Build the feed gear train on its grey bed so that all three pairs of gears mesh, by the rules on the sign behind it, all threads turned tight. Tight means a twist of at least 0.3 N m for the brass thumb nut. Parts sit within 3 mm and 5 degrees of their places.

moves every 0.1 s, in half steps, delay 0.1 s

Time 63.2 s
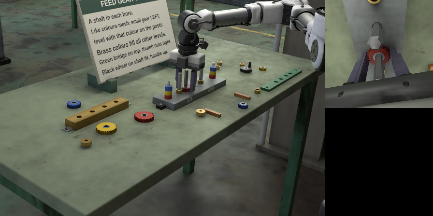C525 R526643600500600500587500450041e614577618

hold
R500502500500500500512
hold
hold
hold
hold
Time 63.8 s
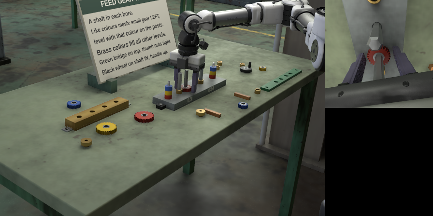C525 R526643600499600500587501450053e614577618

hold
R500488500
R500470500
R498446497
R494422490500502500500
R480424472500504500525
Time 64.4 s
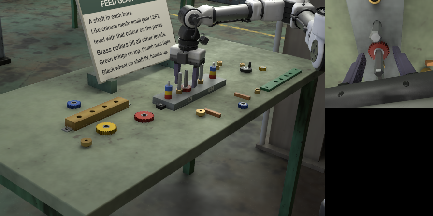C525 R526637600499600500587501450053e614573618

R461446447499506498500
R447474425499506498500
R441496416500508500500
R441510419500508500500
R441518419500508500500
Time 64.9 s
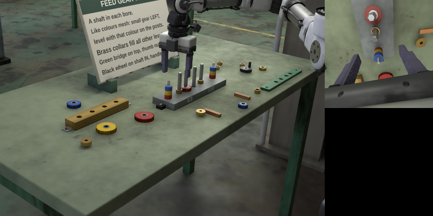C525 R515625585500600500584500445078e600566615

R441524419500508500500e418514476
R444530420500508500500
R446536423500508500500
R445538426501506502500
R456538438499506503500
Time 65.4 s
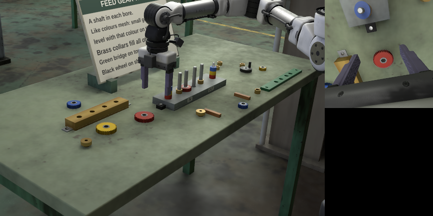C525 R499632563500600500579500439078e577569608

R470536457498504501500
R483526478
hold
R499502498
hold
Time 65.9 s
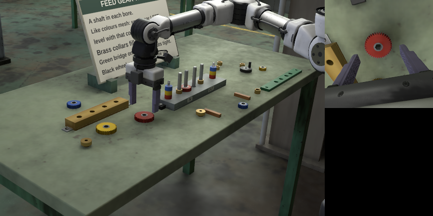C525 R492639553500600500578500437078e567573602

hold
R502518503500502500500
R503536505
R502542503
R501538502500500500460
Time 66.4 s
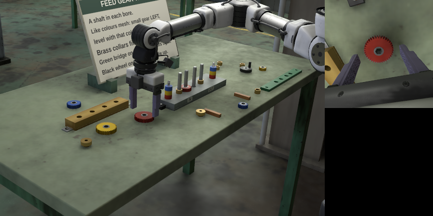C525 R492644553500600500577500436078e567575602

R500524500500500500460
R500508500500500500460
R500502500
hold
R500500500500500500460
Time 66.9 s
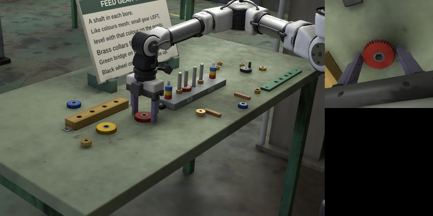C525 R492649553500600500577500436061e567578603

R500500500500500500490
R500500500500500500490
R500500500500500500490
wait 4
R500480500
R503458501
R517434508
R535422518500498500500
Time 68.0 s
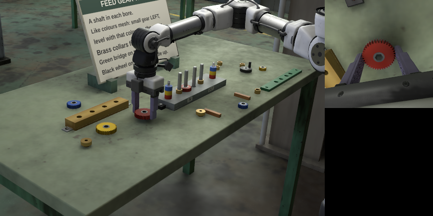C525 R492645554500600500577500436060e567575603

R557430530500496500500
R574446538502494499500
R580460546500494500500
R580464551499494498500e591490534
R579466556499494498500
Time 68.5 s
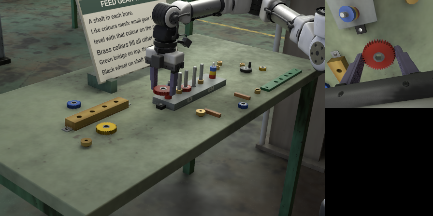C525 R508628562499600500579501439060e584566610

R573468562500494500500
R566470569502496499500
R557470577501496497500
R548474586500494500500
R541480590500494500500
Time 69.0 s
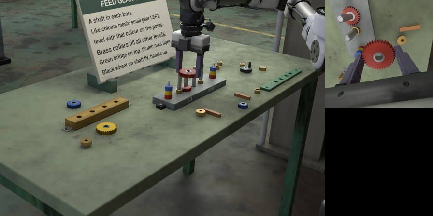C525 R527620580500600500582500443060e610564616

R535486594500494500500
R527490597500494500500
R521494596500494500500
R518498591502494499500
R512508571
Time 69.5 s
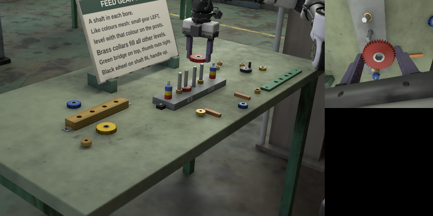C525 R536616605500600499586500448060e625566616

R506514546
R502510522
hold
hold
R499500498
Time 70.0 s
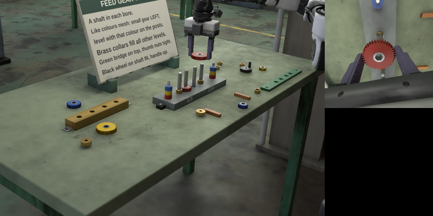C525 R538619616500600500586500450060e628568617

hold
hold
hold
R501498497
hold
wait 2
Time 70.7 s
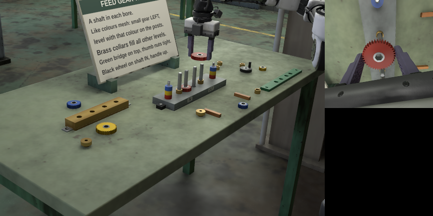C525 R538619616500600500586500450060e628568617

R491508487498498501505
R483516473
R482518469500498500500
R485516474
R492516484
